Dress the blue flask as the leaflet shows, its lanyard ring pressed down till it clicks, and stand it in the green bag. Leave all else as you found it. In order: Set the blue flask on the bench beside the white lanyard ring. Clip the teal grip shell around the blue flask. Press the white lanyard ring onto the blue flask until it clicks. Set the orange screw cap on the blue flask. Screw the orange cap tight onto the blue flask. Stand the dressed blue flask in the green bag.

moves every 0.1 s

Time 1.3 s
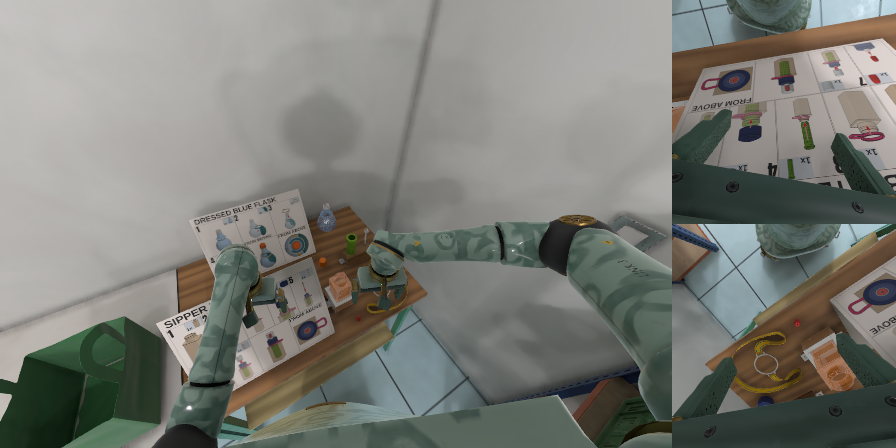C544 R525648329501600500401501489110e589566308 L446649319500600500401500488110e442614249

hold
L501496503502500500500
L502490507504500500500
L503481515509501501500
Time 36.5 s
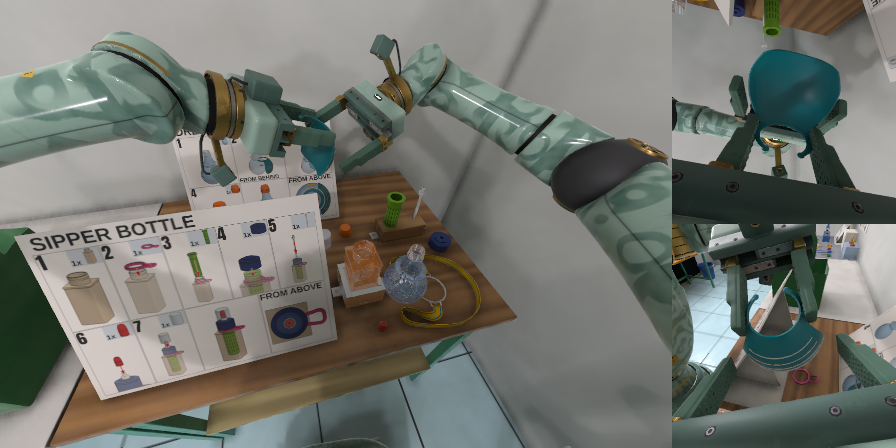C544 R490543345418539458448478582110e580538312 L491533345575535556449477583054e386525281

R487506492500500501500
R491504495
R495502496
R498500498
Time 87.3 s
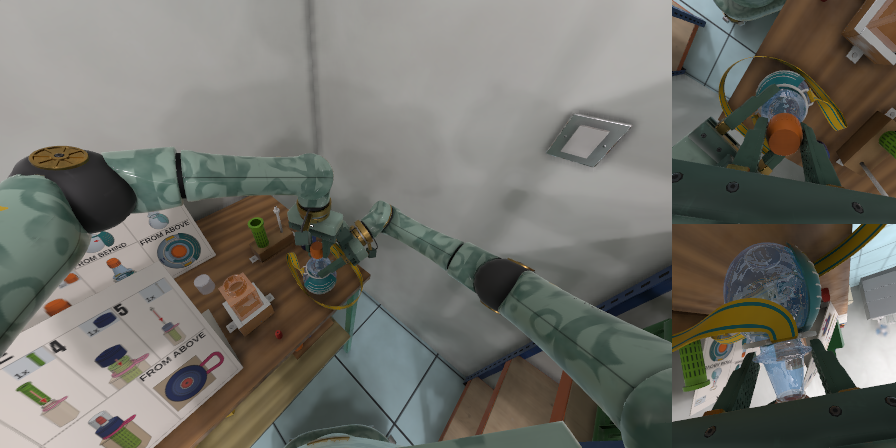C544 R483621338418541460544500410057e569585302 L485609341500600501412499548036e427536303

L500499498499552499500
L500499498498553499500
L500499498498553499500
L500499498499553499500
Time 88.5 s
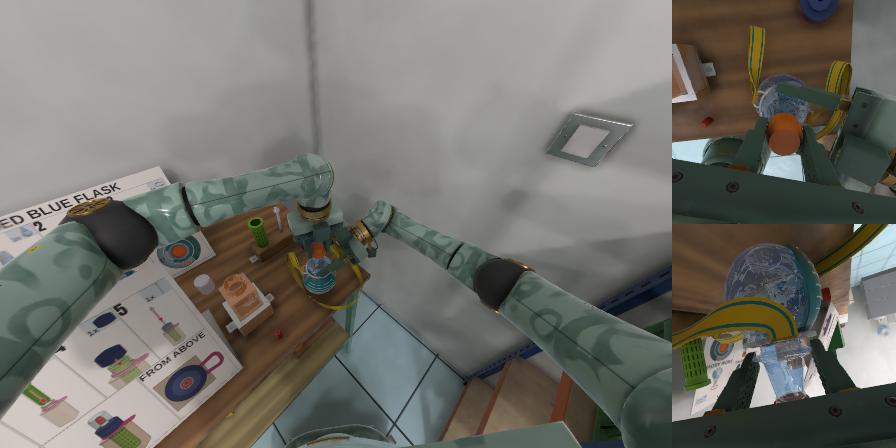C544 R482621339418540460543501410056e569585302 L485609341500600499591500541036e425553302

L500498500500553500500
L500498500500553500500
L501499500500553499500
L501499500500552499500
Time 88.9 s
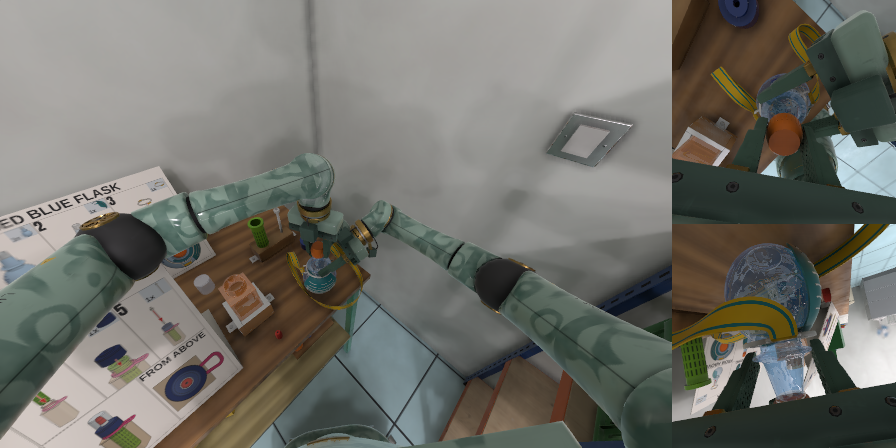C544 R483621339417541461543501410056e569585302 L485610341500600499590500457036e426558301

L501498500501551499500
L501498500501550499500
L501498499501543499500
L501498499500531499490
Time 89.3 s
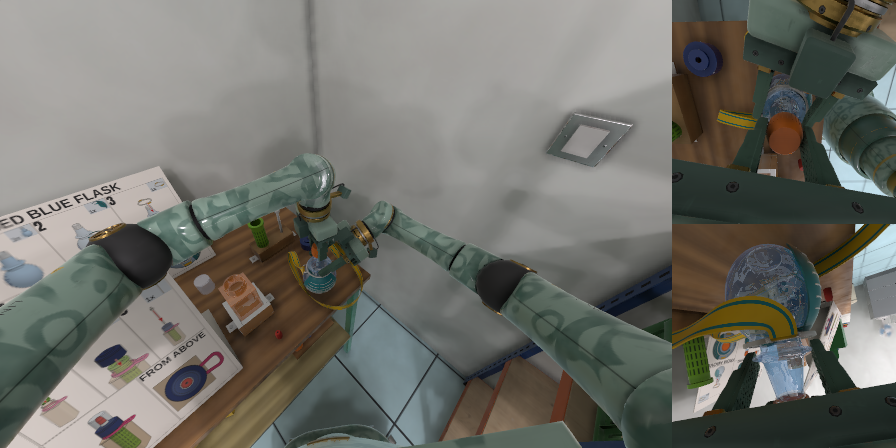C544 R483621339417540462542501409057e570585302 L485610341500600500551500414035e427562300

L501499499500519500490
L501499499500509500490
L501499498500504500490
hold
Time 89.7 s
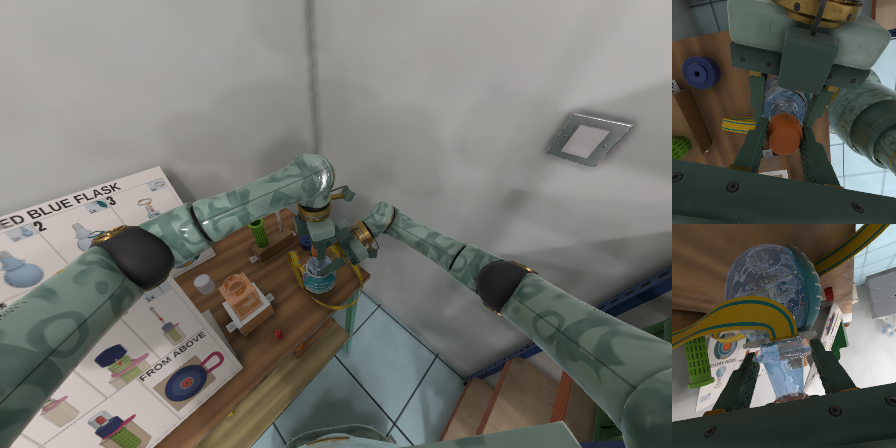C544 R483621339416540463541501409056e570585301 L485610342499600501538501407034e427562300

hold
hold
hold
hold
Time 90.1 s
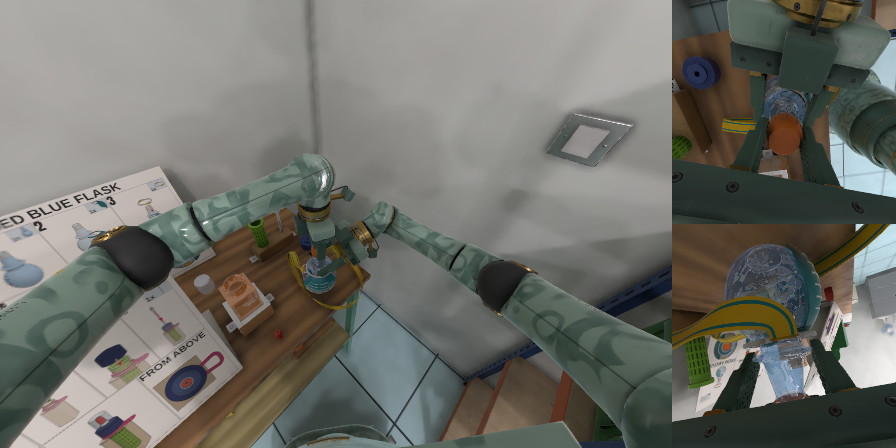C544 R483621339416540463541501409056e570585301 L485610341500600501538501407034e427562300

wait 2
R500500498499497499540
R500500498499497499540
R499500498500497499538
R499499498
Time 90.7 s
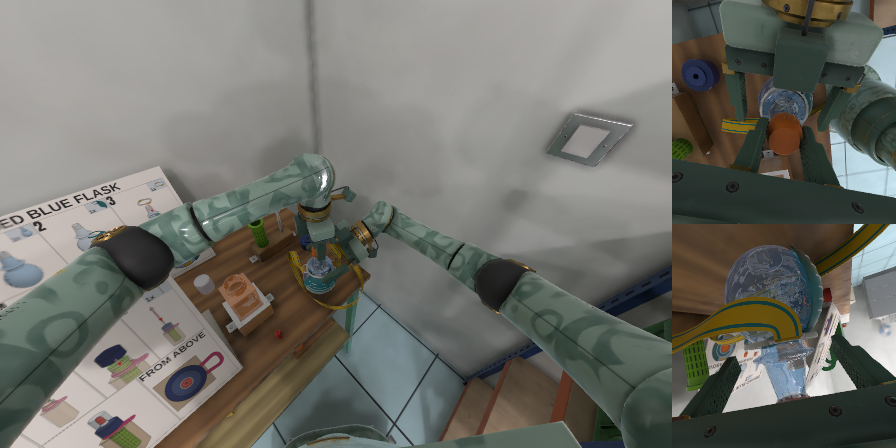C544 R483621339417541461543500410100e569585302 L485609341500600500535500406034e427562299

R501499499500499500500
R506496502
R512493505 L500499500
R520487509 L500496500
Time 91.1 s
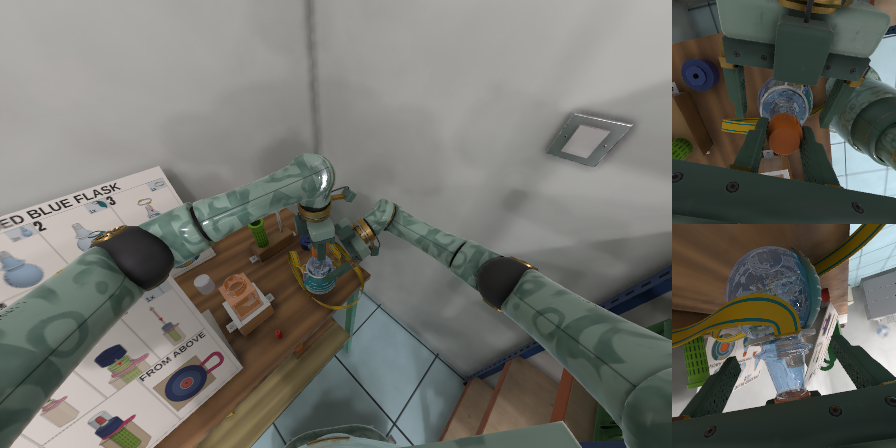C544 R484620339418541460543500410100e571584302 L485609341500600500535500406034e427562300

R525482511 L500492499500499500500
R521476510 L501483495500493500500
R513471506e511491503 L501473489500485500500
R506468502 L501463480500472500500
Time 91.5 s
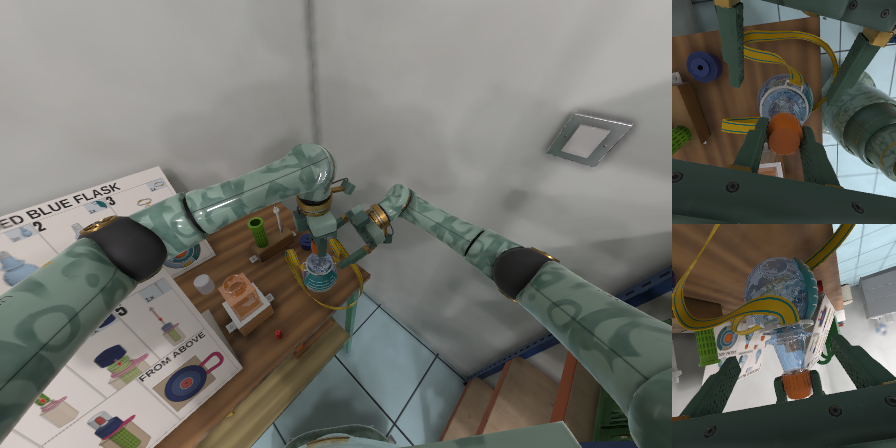C544 R493610344418541461543501410100e576579304 L486602339500600501545501411034e425557301

R502468500 L501459471499460501500
R500467500 L500457465499452501500
R500469500 L498456463499448501500
R500476499 L495458464499449501500
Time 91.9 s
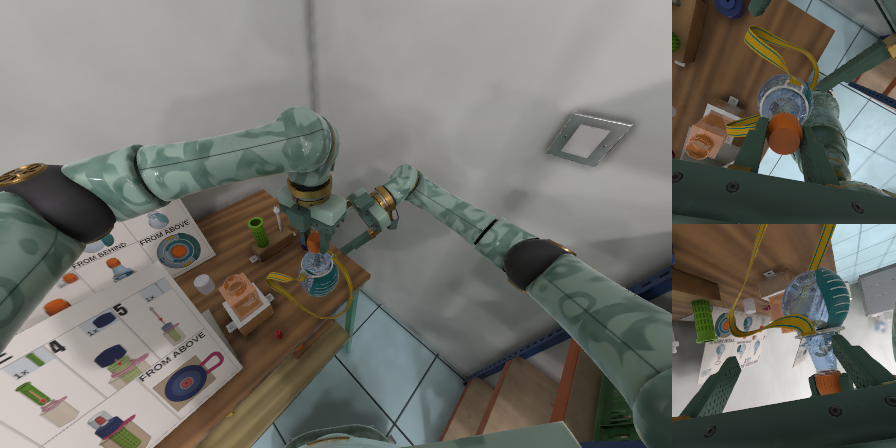C544 R494598344418541460544500410100e580575305 L486587328500600501586501448034e418537302

R500482499 L494461467499453501500
R500491499 L495470475499465500500
R500496500 L497480484499477500500
L499491492499488500500
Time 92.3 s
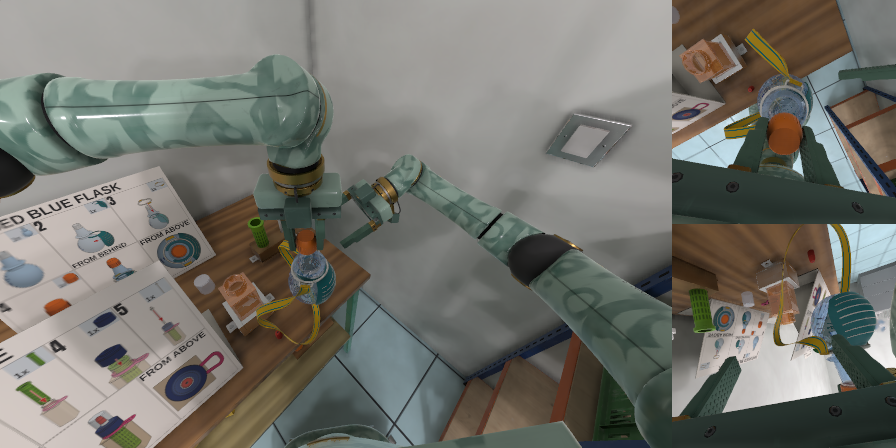C544 R494592344418541460544500410100e580573306 L484572315500600500600500508034e414520298

hold
L500499499
hold
hold
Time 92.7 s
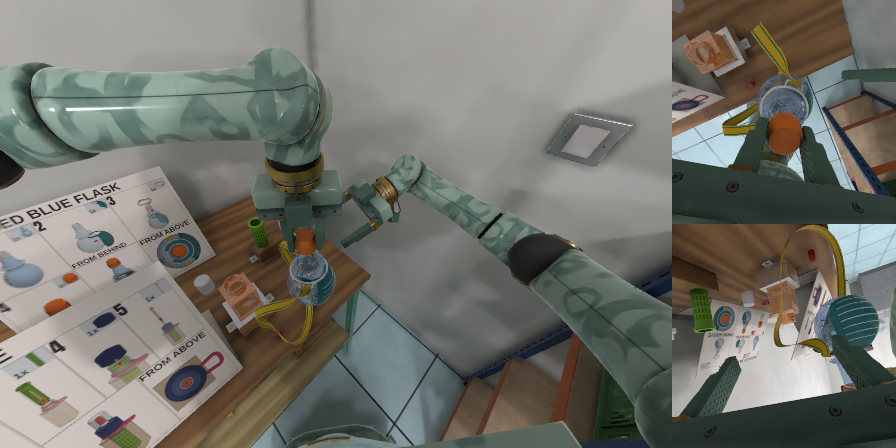C544 R494592344418541460544500410100e580573306 L484571315500600499599500511034e414519298

hold
hold
hold
hold
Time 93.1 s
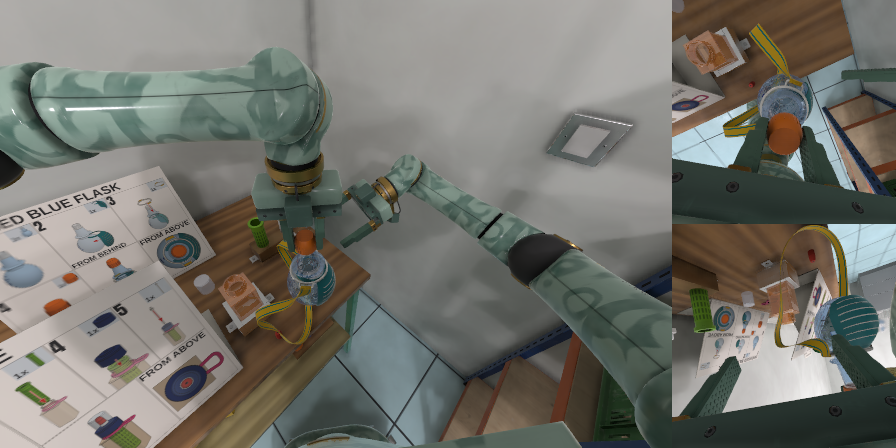C544 R494592344418541460544500410100e580573306 L484571315500600500599500511034e414519298

hold
hold
hold
hold
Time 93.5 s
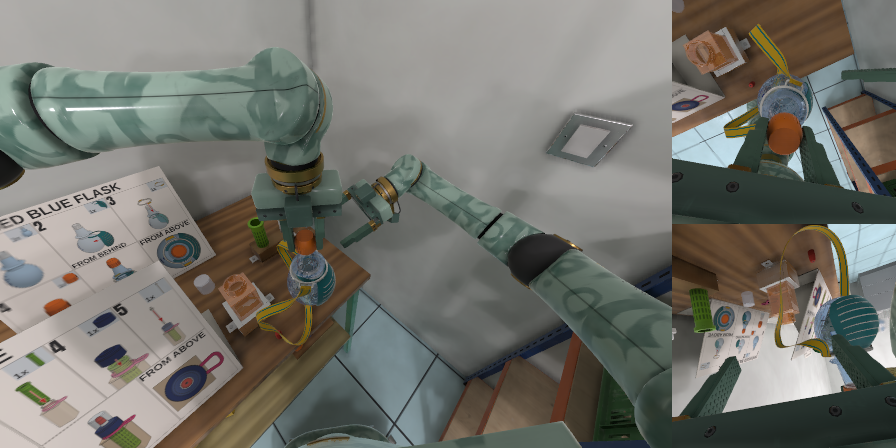C544 R494592344418541460544500410100e580573306 L484571315500600500599500511034e414519298

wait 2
R500498499 L500498499
R500493499e501491500 L500493499e501492498
R500485499e501479500 L500485499e501483496
R500476499e500470500 L500477499501500500500e502477495
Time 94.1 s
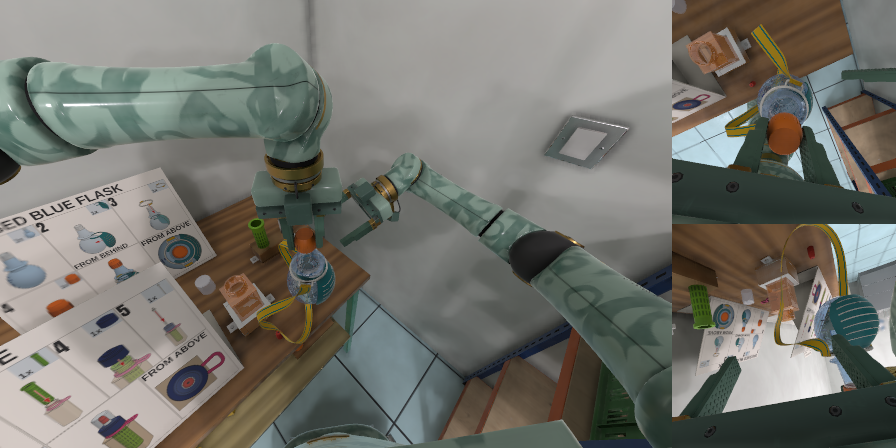C544 R494592344418541460544500410100e581571306 L484571315500600499599500511034e414517297

R500473498e500468500 L500473498e502475494
R500475499e499470499 L500474499e502477495
R500479500e498472499 L500477500e502479496
R500480500e497473499 L500480500e502481496
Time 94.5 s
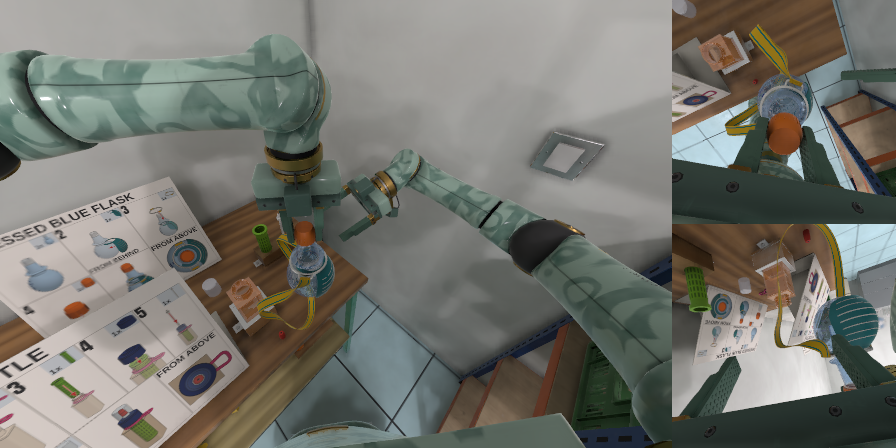C544 R493590348418541460544500410100e580568309 L484569318500600500599500511034e415517298

R500486500e496475498 L500486500e502485498
Re498485499
hold
L500501500
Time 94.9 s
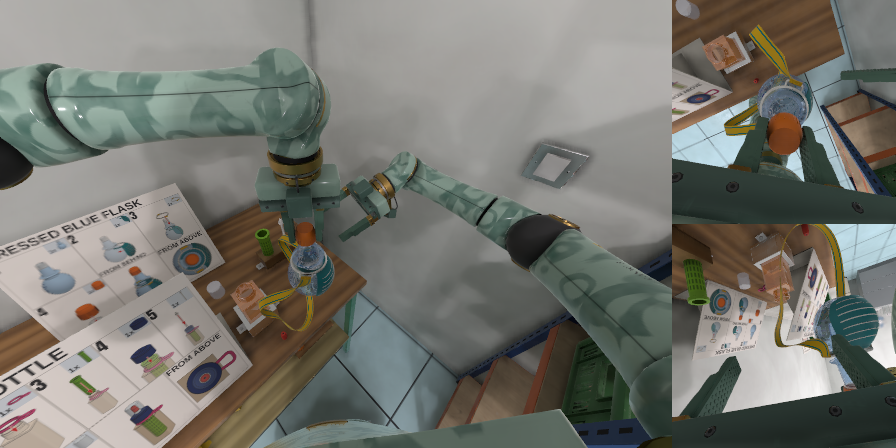C544 R493593349418541460544500410100e579567311 L484572320500600500599500511034e415520300

hold
hold
hold
hold
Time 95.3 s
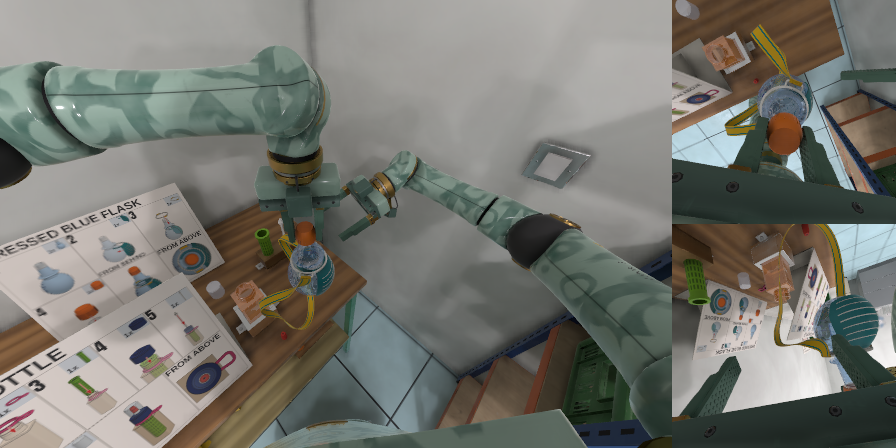C544 R493592349418541460544500410100e579567311 L484572320500600500599500511034e415519299

hold
hold
hold
B499501500
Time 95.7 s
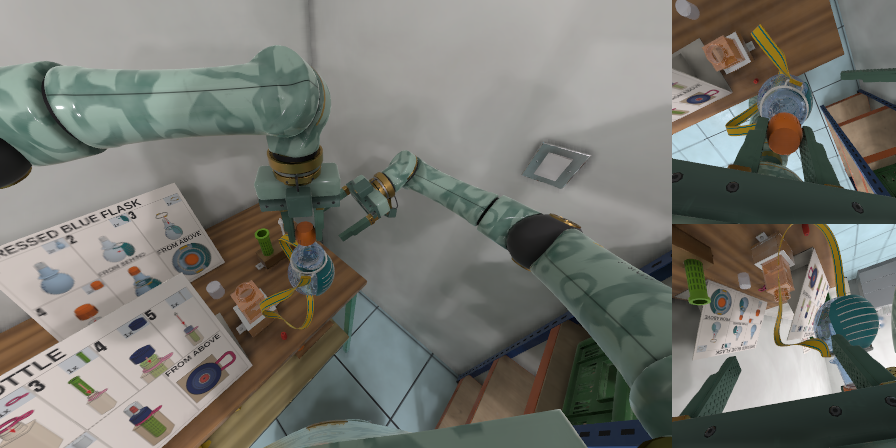C544 R493592349418541460544500410100e579567311 L484572320500600500599500511034e415519299

hold
B499502501
B498502501
B498502501
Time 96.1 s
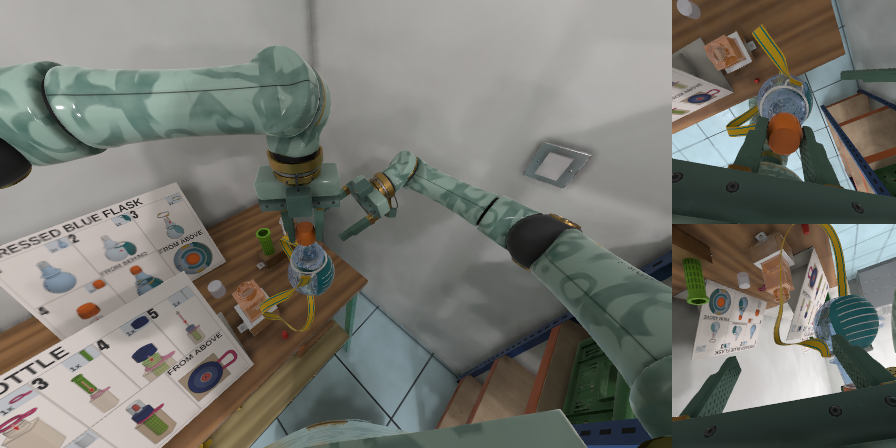C544 R493592349418541460544500410100e579567310 L484572320500600500599500511034e414519299

B498502501
B498503502
B497503502
B497503501
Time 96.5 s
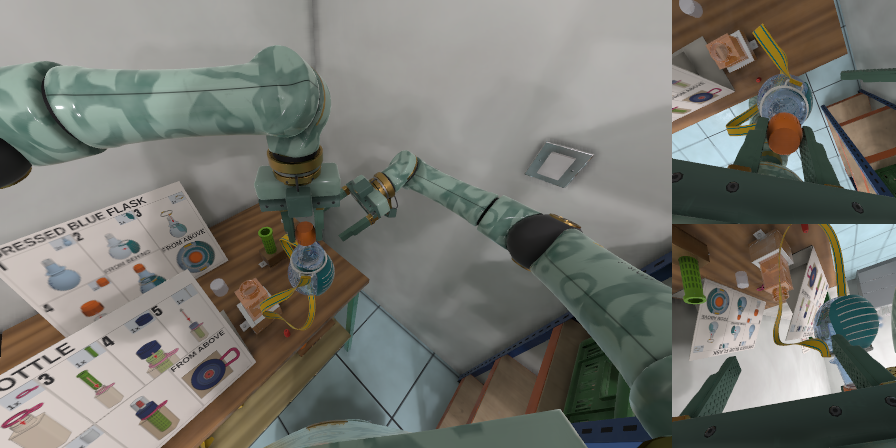C544 R493592349418541460544500410100e579567310 L484572320500600500599500511034e415519299

B497504501
B497504502
B497504502
B497504502
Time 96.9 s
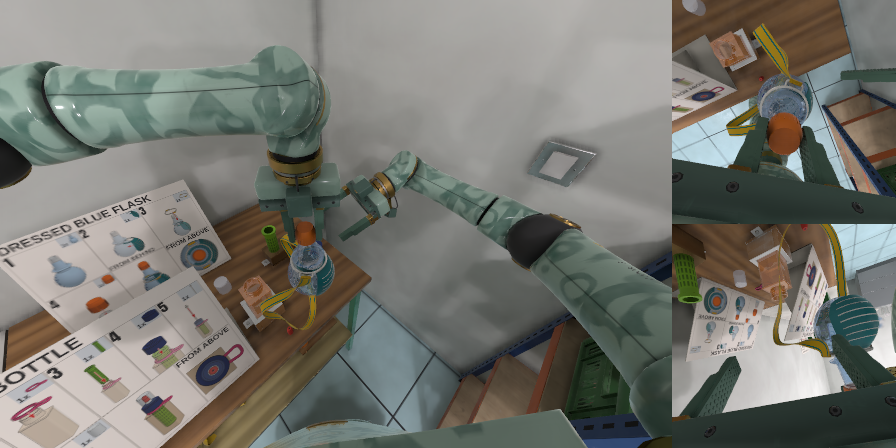C544 R493592349418541460544500410100e579567311 L484572320500600500599500511034e415519299

B496504502
B496504502
B496504502
B496504502
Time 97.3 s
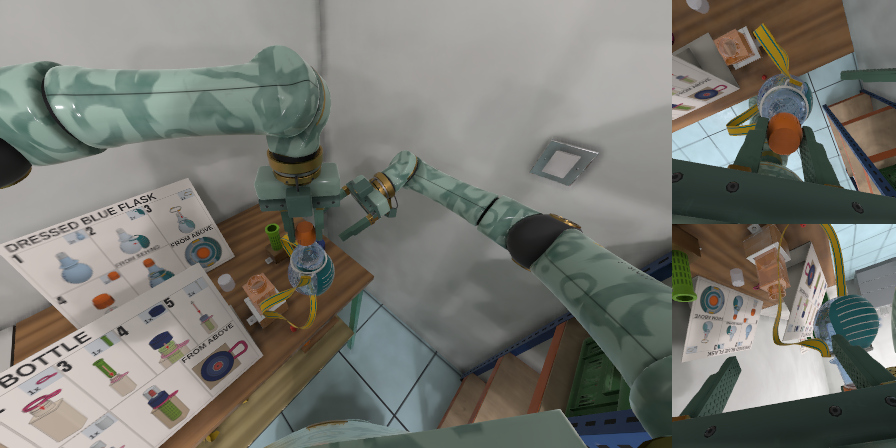C544 R493592349418541460544500410100e579567311 L484572320500600500599500511034e415519299

B497504502
B497504502
B497504502
B496504502
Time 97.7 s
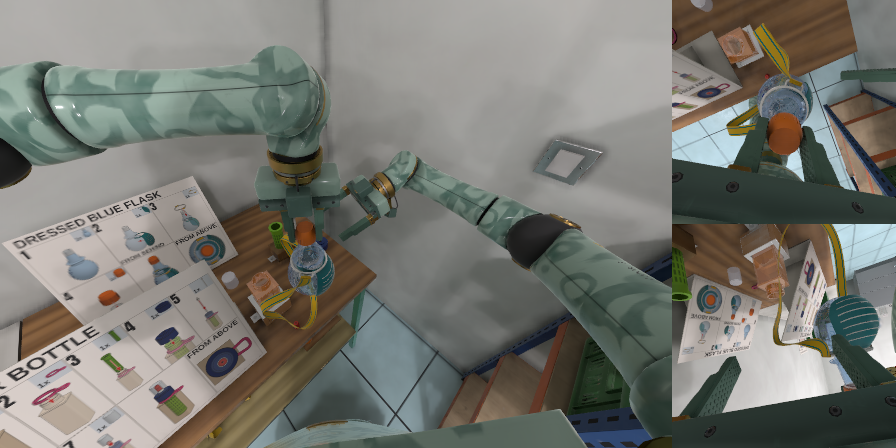C544 R493592349418541460544500410100e579567310 L484572320500600500599500511034e415519299

B497504501
B497504501
B497504502
B497503502
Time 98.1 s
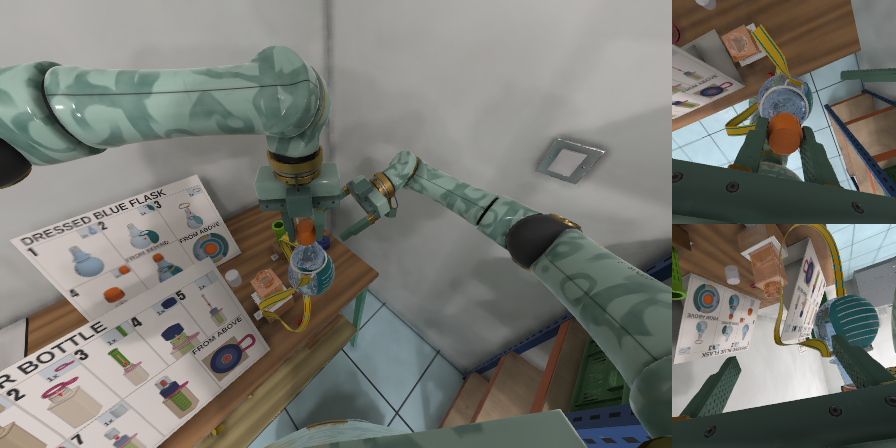C544 R493592349418541460544500410100e579567310 L484572320500600500599500511034e415519299

B498503501
B498502501
B498502501
B498502501
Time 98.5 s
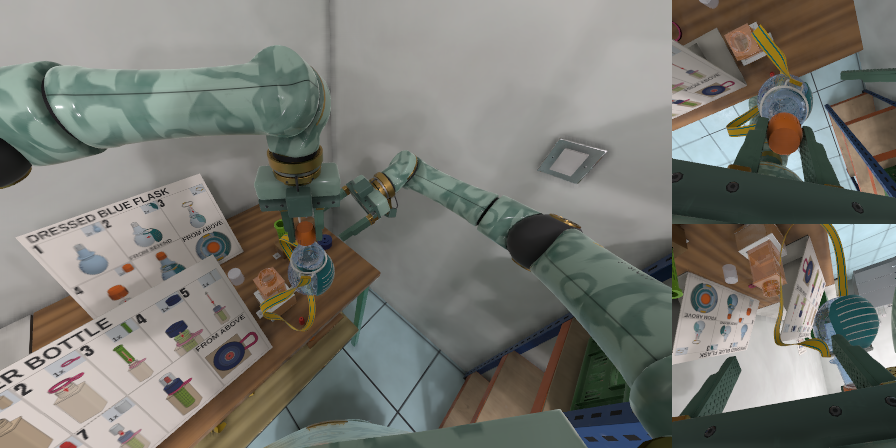C544 R493592349418541460544500410100e579567310 L484572320500600500599500511034e415519299

B499502501
B499501501
B499501500
hold
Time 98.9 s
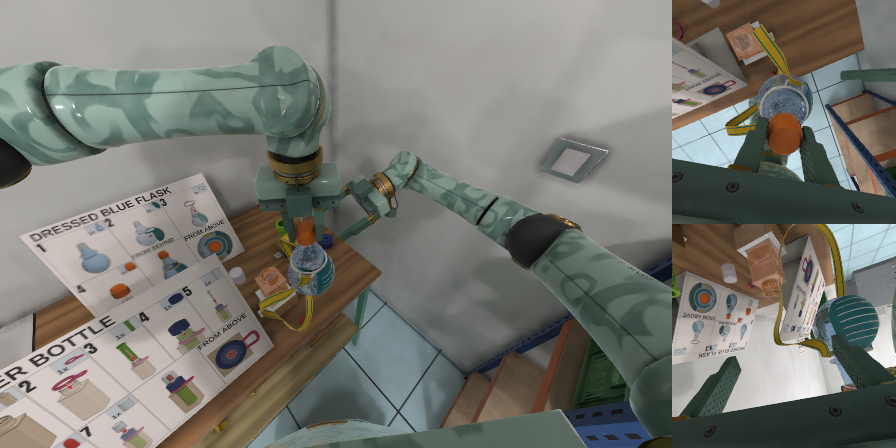C544 R493592349418541460544500410100e579567310 L484572320500600500599500511034e415519299

hold
hold
B499501500
hold
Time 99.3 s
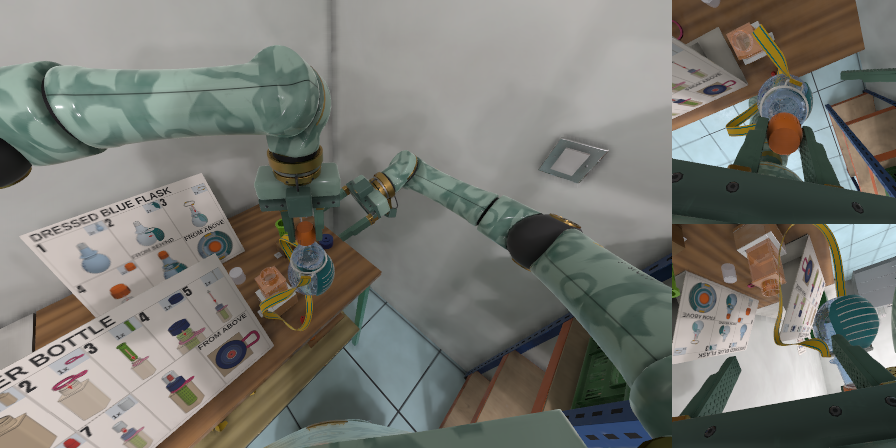C544 R493592349418541460544500410100e579567310 L484572320500600500599500511034e415519299

B499501501
B499501501
B498502501
B498503501
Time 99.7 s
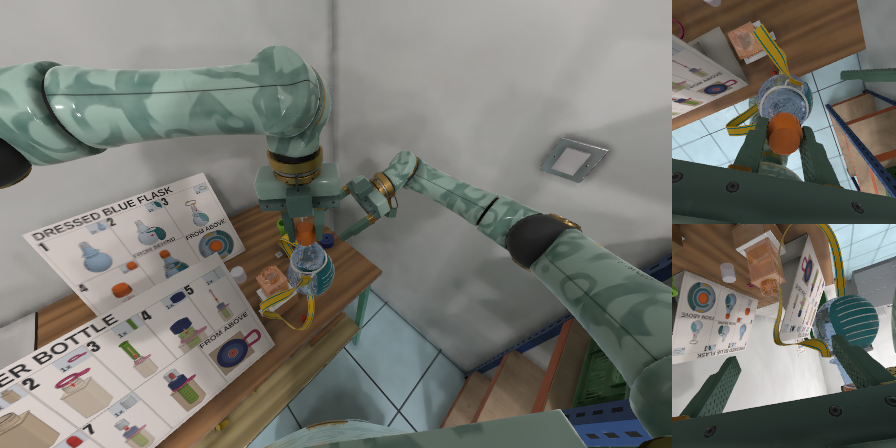C544 R493592349418541460544500410100e579567310 L484572320500600500599500511034e415519299

B498503501
B498503502
B497503502
B497503501
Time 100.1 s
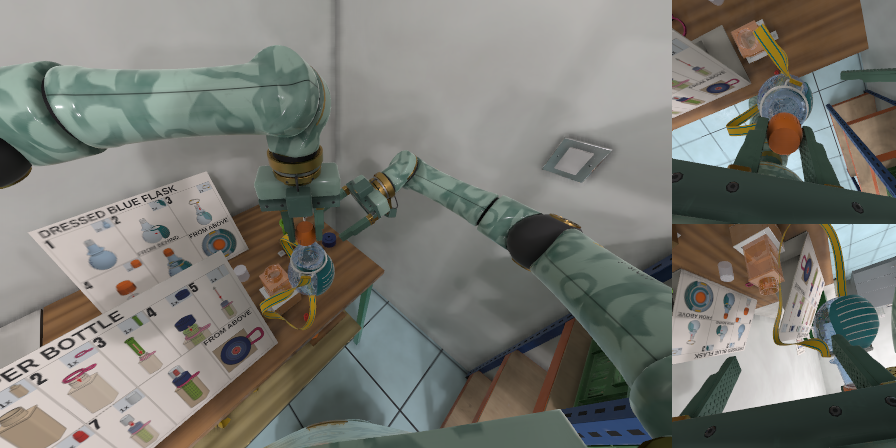C544 R493592349418541460544500410100e579567310 L484572320500600500599500511034e414519299

B497503501
B497504502
B497504502
B497504502
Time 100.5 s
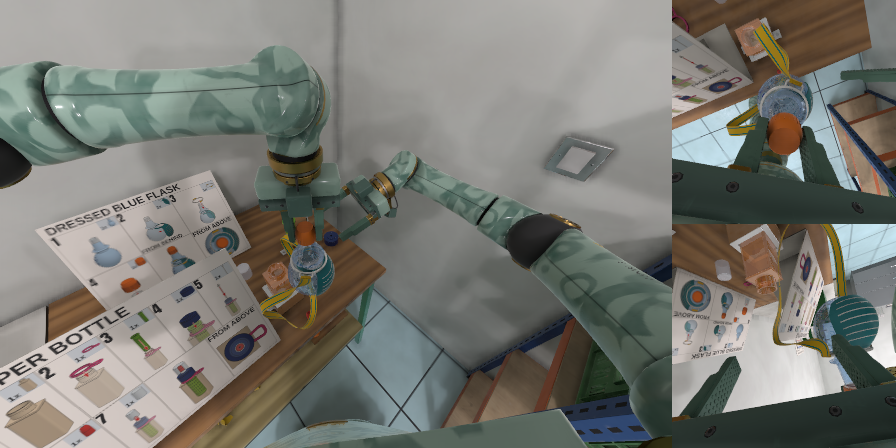C544 R493592349418541460544500410100e579567310 L484572320500600500599500511034e415519299

B496504502
B496504502
B496504502
B497504502
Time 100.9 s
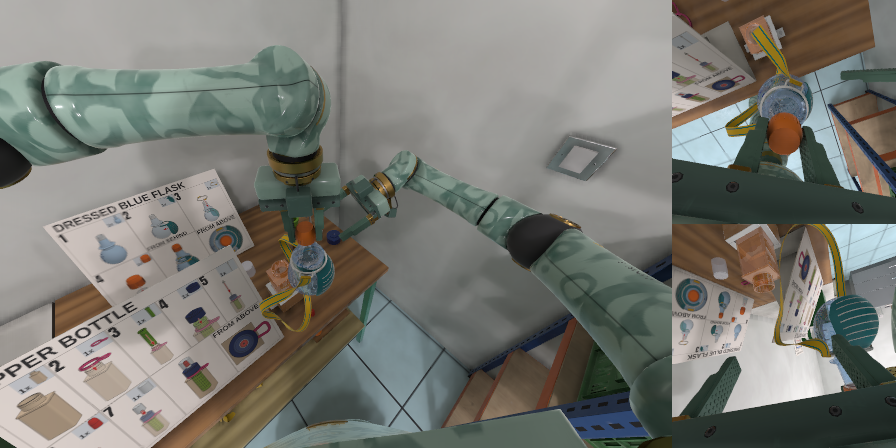C544 R493592349418541460544500410100e579567311 L484572320500600500599500511034e415519299

B497504502
B496504502
B496504502
B497504501
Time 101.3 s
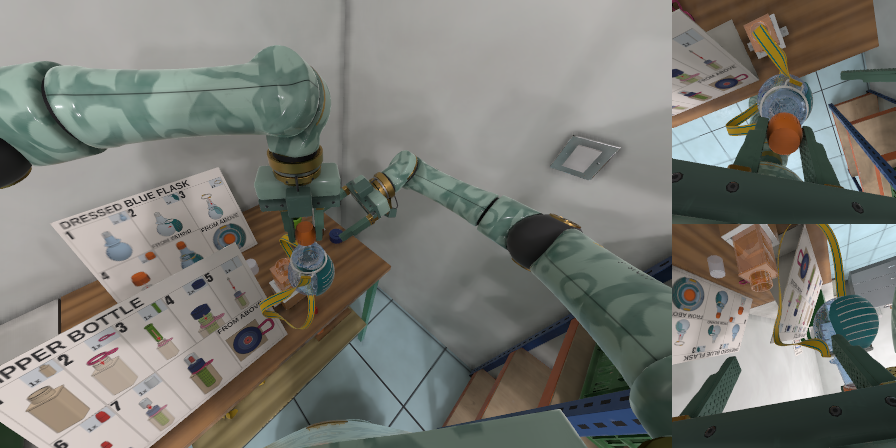C544 R493592349418541460544500410100e579567311 L484572320500600500599500511034e415519299

B497504501
B497504502
B497503502
B497503501
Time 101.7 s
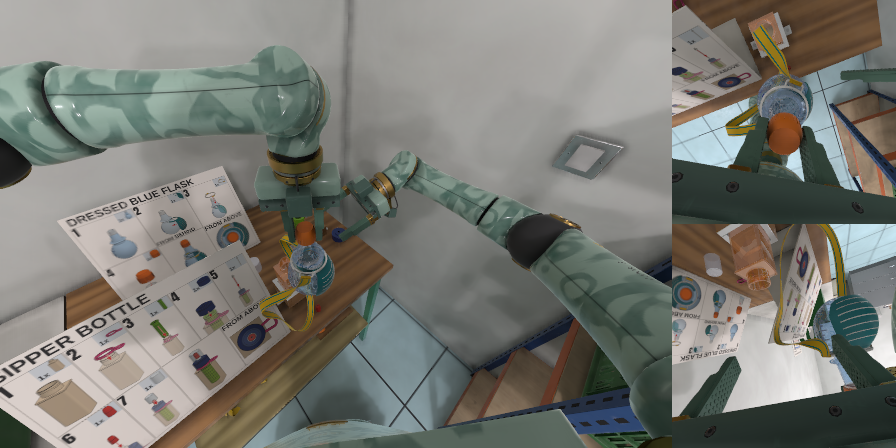C544 R493592349418541460544500410100e579567310 L484572320500600500599500511034e415519299

B498503501
B498503501
B498502501
B498502501
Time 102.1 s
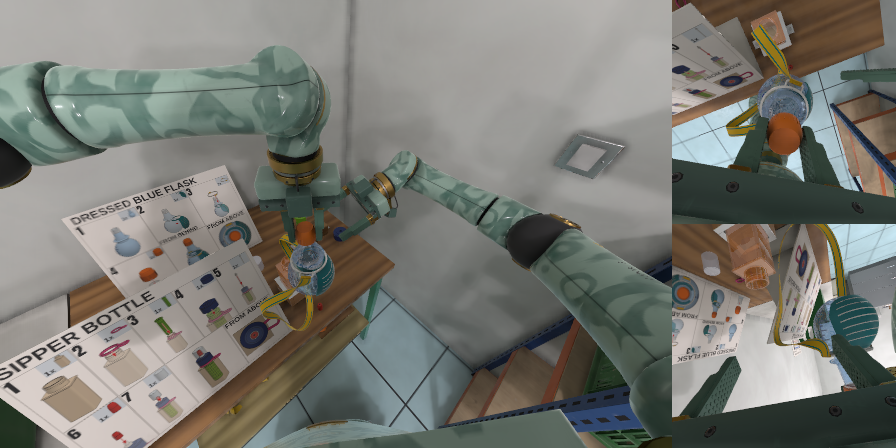C544 R493592349418541460544500410100e579567310 L484572320500600500599500511034e415519299

hold
B499501501
R500500500
hold
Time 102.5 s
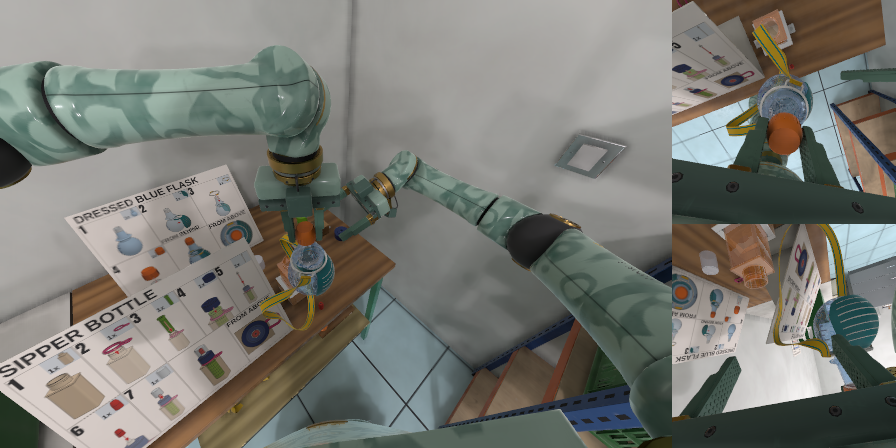C544 R493592349418541460544500410100e579567310 L484572320500600500599500511034e415519299

B500501500
B499501500
B498502501
B497503502
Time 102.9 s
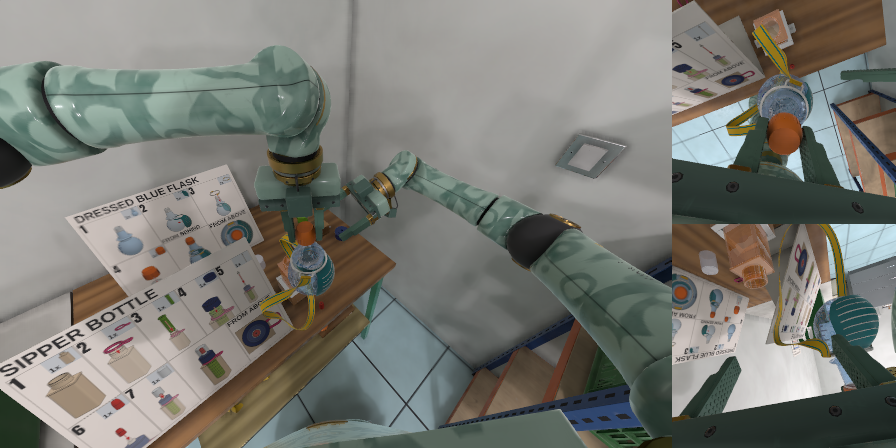C544 R493592349418541460544500410100e579567310 L484572320500600500599500511034e415519299

B496505502
B495506502
B495506503
B494507504
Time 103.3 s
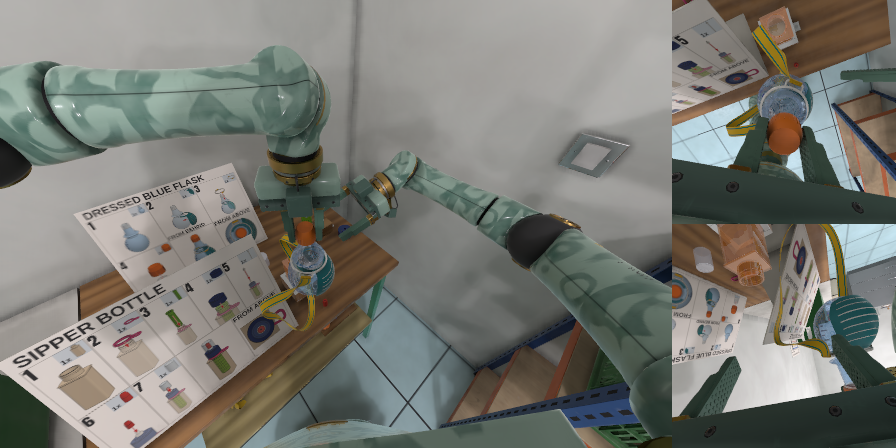C544 R493592349418541460544500410100e579567311 L484572320500600500599500511034e415519299

B493508504
B493508503
B493508503
B494508504
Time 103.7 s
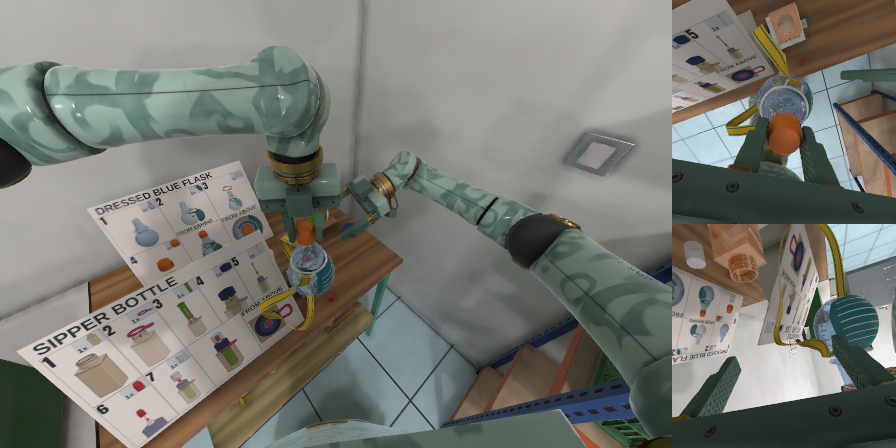C544 R493592349418541460544500410100e579567311 L484572320500600500599500511034e415519299

B494507504
B494507503
B495506502
B496505502
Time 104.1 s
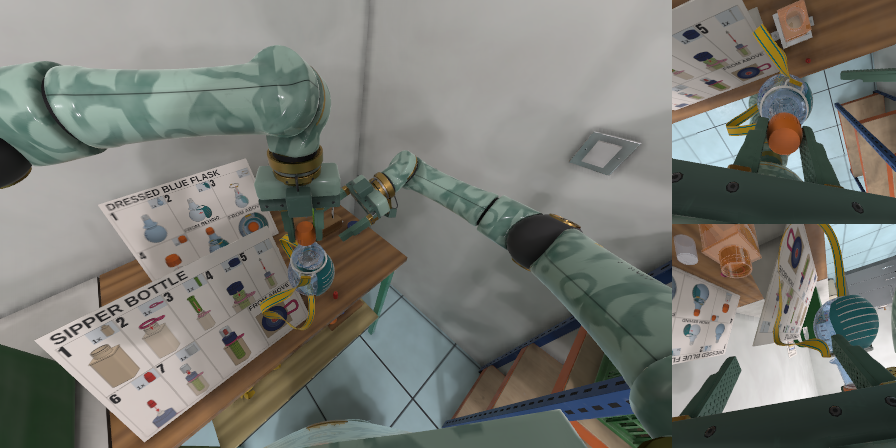C544 R493592349418541460544500410100e579567311 L484572320500600500599500511034e415519299

B496504502
B497503502
hold
hold
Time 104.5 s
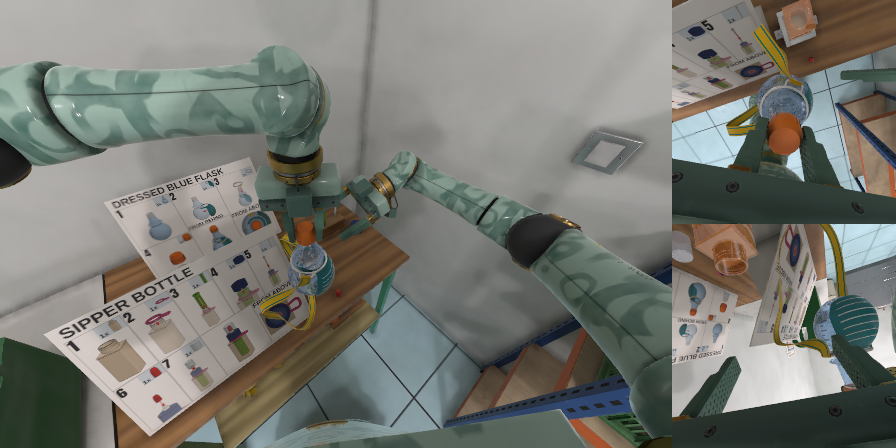C544 R493592349418541460544500410100e579567311 L484572320500600500599500511034e415519299

B499501500
B498503501
B497504502
L499499499500500500500 B496504502
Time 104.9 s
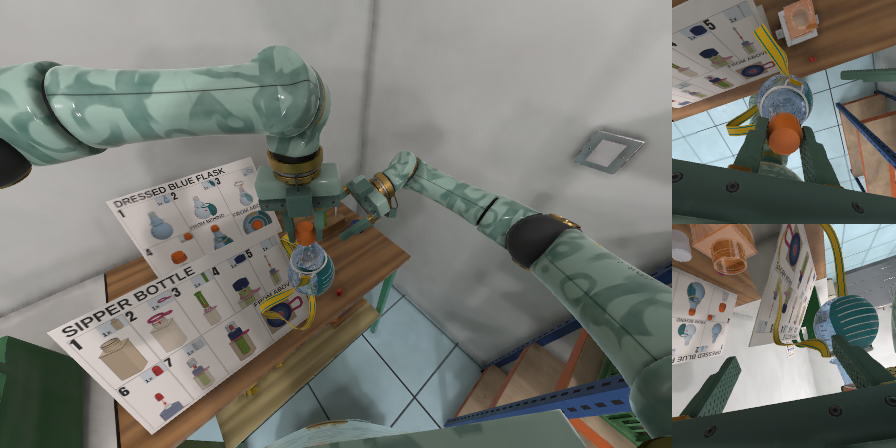C544 R493592349418541460544500410100e579567311 L484572320500600500599500511034e415519299

B495505502
B495507503
B494507503
B493508504
